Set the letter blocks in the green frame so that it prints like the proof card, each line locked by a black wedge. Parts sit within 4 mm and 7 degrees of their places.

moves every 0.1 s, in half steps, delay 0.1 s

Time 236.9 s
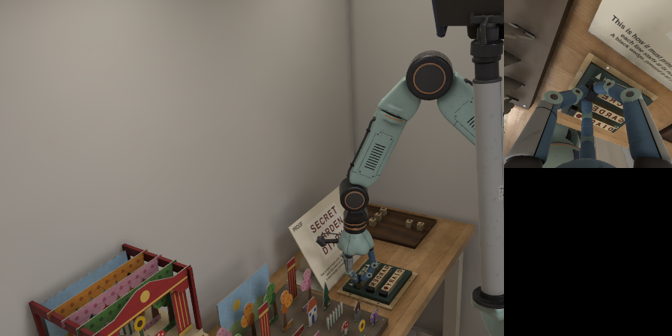C523 R543721569500600500559500581013t500492646i517509646m485507646e587584561

hold
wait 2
R500508500500498500500
R501518502500496500500
R501520502
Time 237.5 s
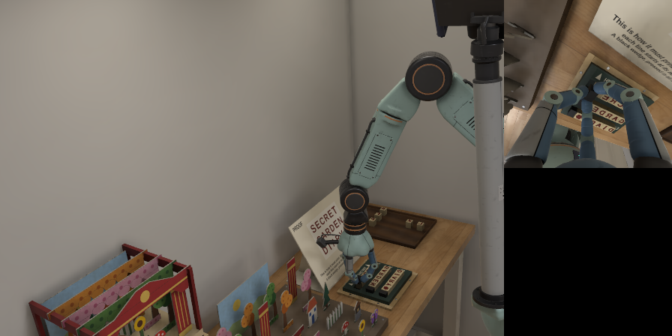C523 R543723569500600500558500582013t500492646i517509646m485507646e586585562

R500516500
R500512500
R500512500
R499510498
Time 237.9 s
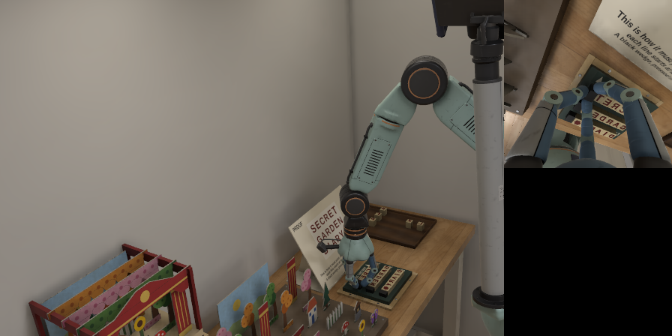C523 R543726569500600500558500582013t500492646i517509646m484507646e584587562

R499508498t500502499i496497499m505498498
R499506498t500501500i499499500m502499500
Rt500499500i501501500m499501500
Rt500497500i503502500m497502500
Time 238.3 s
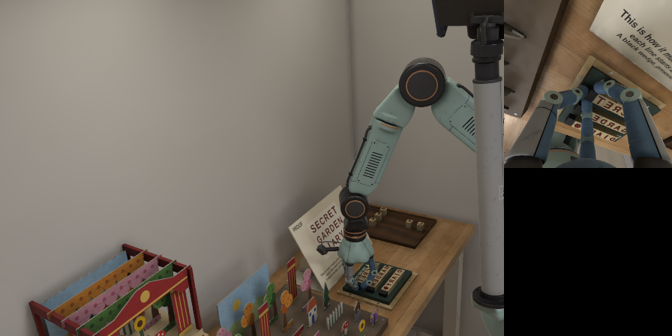C523 R543727569500600500557500582014t500491647i518509647m485507646e584588562

Rt500495500i504503500m495503500
Rt500488500i506504500m492505501
Ri506505500m491506501
Ri506504500m491507502
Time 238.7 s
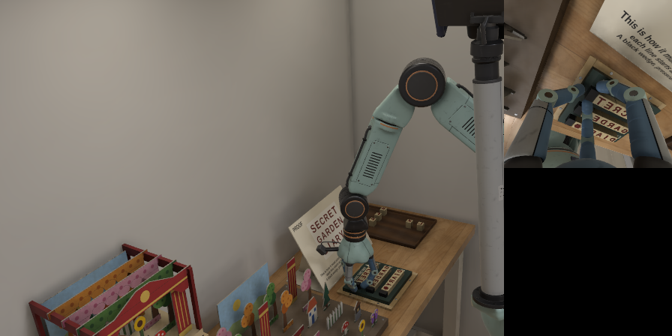C523 R543727569500600500557500582027t500481646i523513646m483509645e584588562

R504500500i502502500m491507502
R504486500i498499500m490507502
R504474500i494497500m490506503
R502476499i494496500m492504502
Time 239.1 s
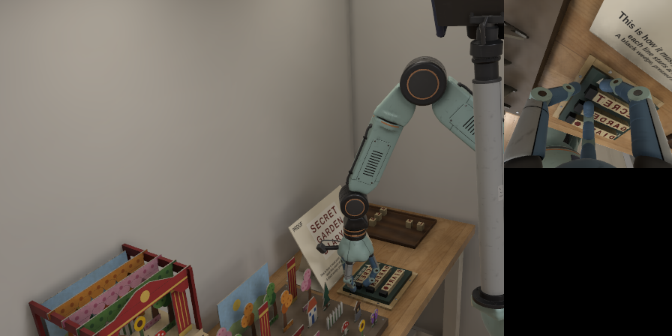C523 R543724569500600500558500582035t500479646i523514646m476515646e586586562

R500488500m499500501
R498496501m507495500
Rm508494499
hold
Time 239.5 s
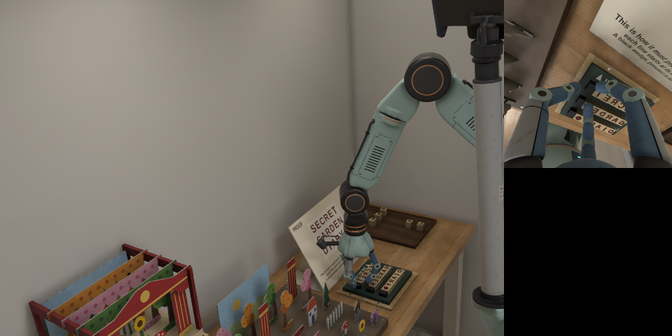C523 R543723569500600500557500582030t500479646i519511646m478513647e586585562

hold
hold
Rt500505500i496498500m504498500
Rm504498500
Rt500505500i496498500m504498500
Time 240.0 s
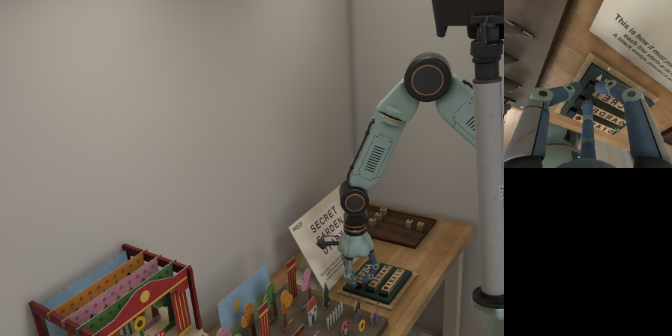C523 R543723569500600500558500582022t500482646i517509646m483510647e586585562

Rt500505500i496498500m504498500
Rt500505500i496498500m504498500
Rt500505500i496498500m504498500
Rt500505500i496498500m504497500
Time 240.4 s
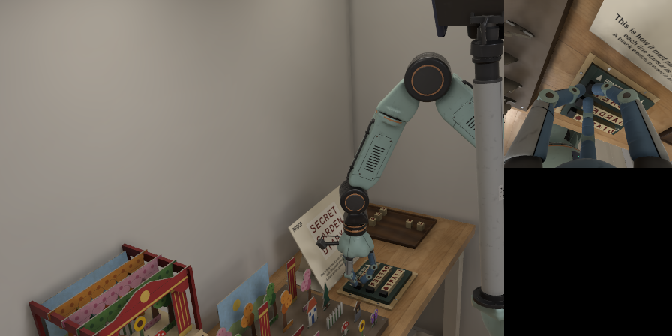C523 R543723569500600500558500582011t500488646i512507646m487507647e586585562

Rt500505500i496498500m504497500
Rt500505500i496497500m505497500
Rt500505500i496497500m505498500
Ri496497500m505497500
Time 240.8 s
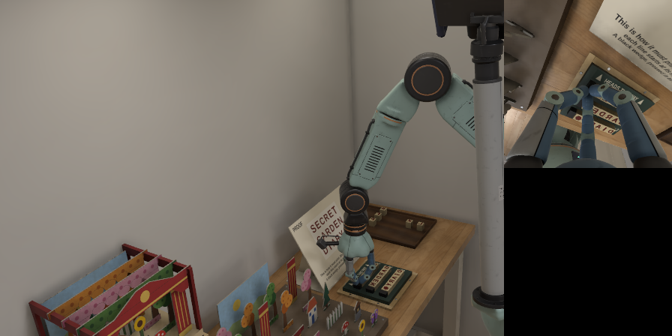C523 R543723569500600500558500582001t500493647i508505647m492505647e586585562

Rt500501499m503498499
R500502500t500505497i494496496m506496496
R499508503t500506497i494496496m506496496
R499512503
R498512501
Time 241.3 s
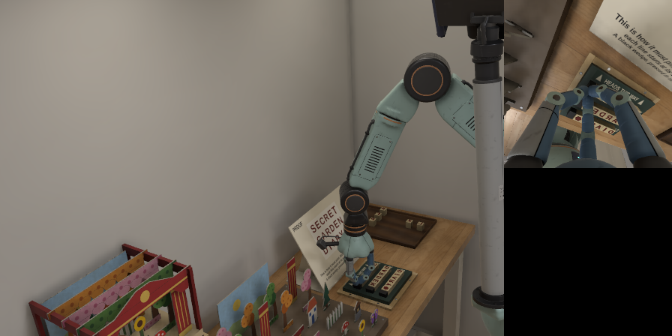C523 R543724569500600500558500582000t500494647i507504647m493504647e586586562

R500512500
R500518500
R500518500
Rm506497498
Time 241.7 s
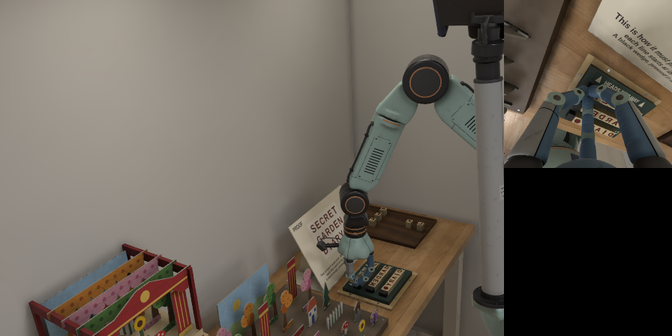C523 R543725569500600500558500582000t500494647i507504646m493504646e585586562

Ri495498498m505498498
Rt500505498
hold
R500510500t500504498i496499498
R500498500t500500498i500501499m501500499
R500492500t500489499i508506500m492505500
R500492500t500483500i512507500m488507500
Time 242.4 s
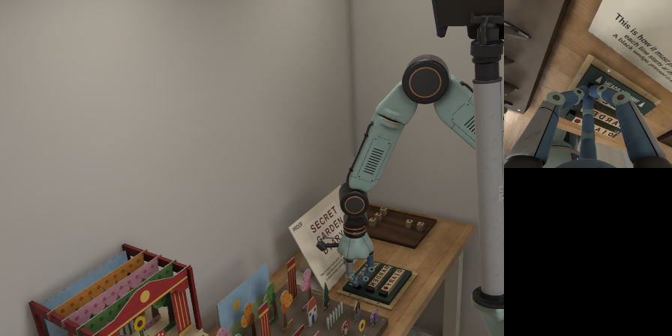C523 R543724569500600500558500582003t500491646i508506646m492505646e586586562

Rt500486501
Rt500493500
Rt500499500
Ri501500500
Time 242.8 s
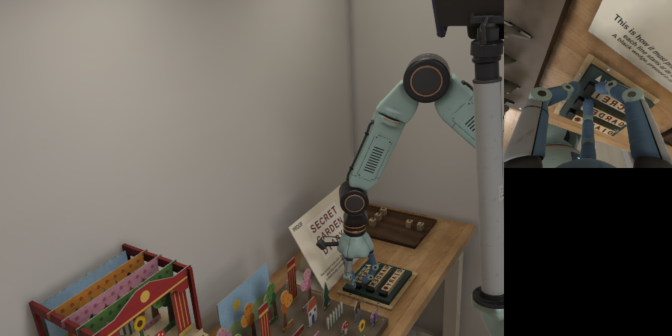C523 R543724569500600500558500582028t500478647i519512646m481511647e586585562

R499506498t500501500i500499500
R498516497m500499500
R498520497
R499514498
R500508500
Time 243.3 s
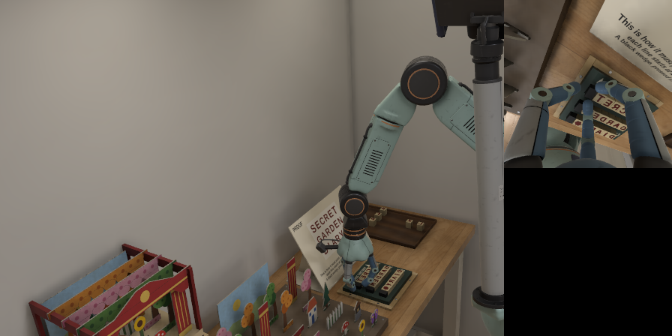C523 R543727569500600500557500582027t500479647i519511646m481510646e584588562

hold
hold
Rt500505500i496498500m499501501
hold
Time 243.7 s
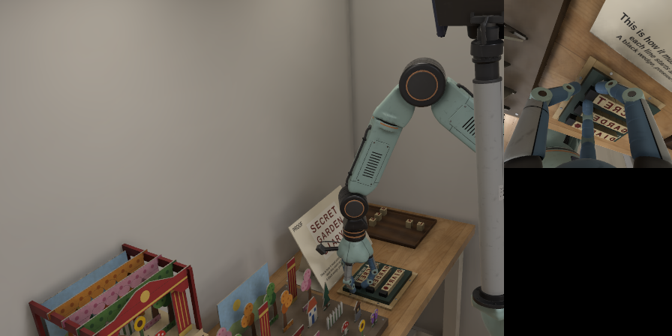C523 R543727569500600500557500582025t500480647i518510646m482510646e584588562

Rt500505500i496498500
Rt500505500i499500500
Rt500505500i500500499m499501500
Rt500505500i500500499
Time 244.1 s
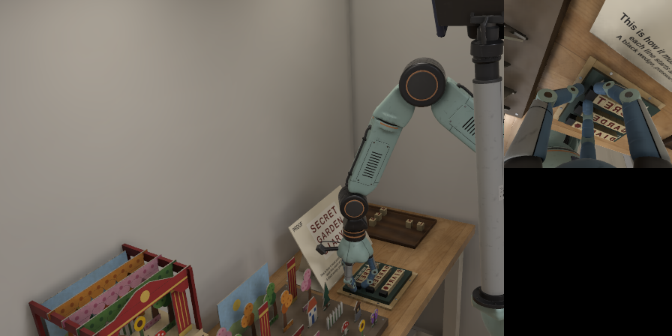C523 R543727569500600500557500582019t500487647i516510647m482510646e584588562

Rt500505500
Rt500505500
Rt500505500i500500501
Rt500501499i499500500m500500501
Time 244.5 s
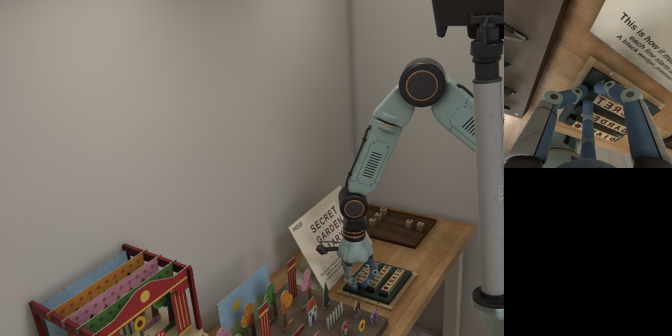C523 R543727569500600500557500582016t500492647i517510646m482510646e584588562

Rt500503498i495497498m504498499
Rm505497498
R500500500
R500498500m503498499
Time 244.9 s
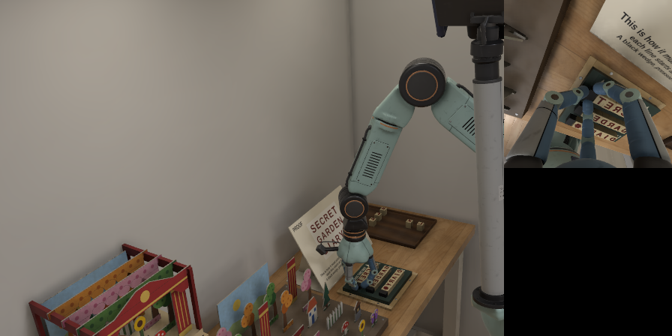C523 R543727569500600500557500582014t500493646i516509646m483509646e584588562

R500494500i496499499
R500490500
R500490500
R500492500m504499499
